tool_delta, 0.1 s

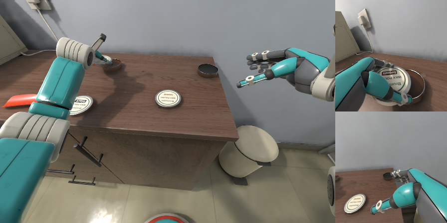R 137 115 196, -70 52 50, 52 -12 85, 63, tips 10 -8 81, 14 69 82, 3 70 83, -8 70 80, -19 69 68. L -235 214 451, 30 71 64, 78 21 -59, 63, tips 11 9 80, 14 -58 85, 3 -73 82, -8 -74 78, -19 -71 66. Camera 1063, 0 75 66, 100 0 0

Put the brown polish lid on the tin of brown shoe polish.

R500500500 L500500500500500500486t500497500i500498499m499504501r500501500l500500500
